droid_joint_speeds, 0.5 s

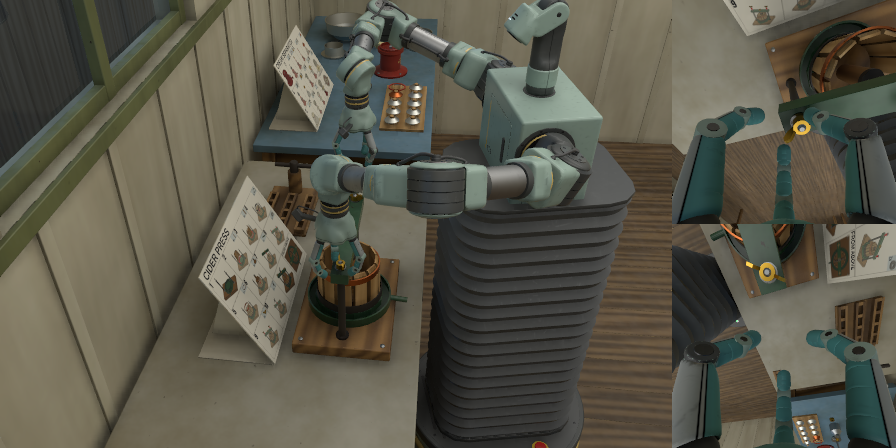R joints 112 42 -104 121 -105 99 -77, 409 -175 1050, -3 1 -100, 53 -85 -2, 59, tips 0 -38 146, 33 19 147, -33 19 147. L joints 114 34 -123 103 -97 81 -52, 498 193 995, 0 0 -100, 1 -100 0, 52, tips 0 34 147, 29 -17 147, -30 -17 147. Torso joints 391. Base. Camera 562 1290 1926, -5 -80 -60, -100 8 -2

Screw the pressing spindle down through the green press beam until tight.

[-0.16, 0.32, -0.13, -0.37, -0.20, -0.04, 0.37, 0.53, 0.000, 0.000, 0.000, 0.000, 0.000, 0.000, 0.000, 0.000, 0.000, 0.27, 0.22, -0.02, 0.15, 0.06, 0.21, -0.18, 0.66, 0.000, -0.004, -0.001, -0.001, 0.000, -0.001, 0.002, 0.001, 0.000, 0.000, 0.000, 0.000, 0.000]
